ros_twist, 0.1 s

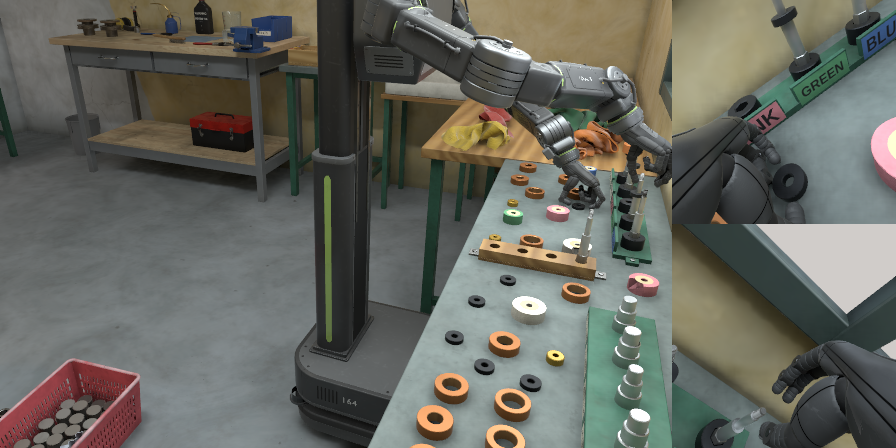R 606 -157 163, 7 -1 -100, 99 -9 7, 26, tips 13 20 104, 20 59 105, 5 59 105, -8 34 55, -18 33 50. L 504 45 -2, -2 -21 -98, -100 9 0, 26, tips 13 -13 90, 13 -65 91, 6 -37 62, -8 -34 55, -18 -33 50. Base. Camera 442 -1351 563, -35 83 -43, 92 39 0

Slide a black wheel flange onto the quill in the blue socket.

right_twist: {linear: {x: 0.000, y: 0.000, z: 0.000}, angular: {x: 0.00, y: 0.00, z: 0.00}}
right_gripper: {position: 0.044}
right_thumb: {thumb_x: 0.000, thumb_y: -0.060, thumb_z: 0.000}
right_index: {index_x: 0.000, index_y: 0.060, index_z: 0.000}
right_middle: {middle_x: 0.000, middle_y: 0.050, middle_z: 0.000}
right_ring: {ring_x: 0.000, ring_y: 0.000, ring_z: 0.000}
right_little: {little_x: 0.000, little_y: 0.000, little_z: 0.000}
left_twist: {linear: {x: 0.000, y: 0.000, z: 0.000}, angular: {x: 0.00, y: 0.00, z: 0.00}}
left_gripper: {position: 0.019}
left_thumb: {thumb_x: 0.000, thumb_y: 0.000, thumb_z: 0.000}
left_index: {index_x: 0.000, index_y: 0.000, index_z: 0.000}
left_middle: {middle_x: 0.000, middle_y: 0.000, middle_z: 0.000}
left_ring: {ring_x: 0.000, ring_y: 0.000, ring_z: 0.000}
left_little: {little_x: 0.000, little_y: 0.000, little_z: 0.000}
cmd_vel: {linear: {x: 0.000, y: 0.000}, angular: {z: 0.00}}
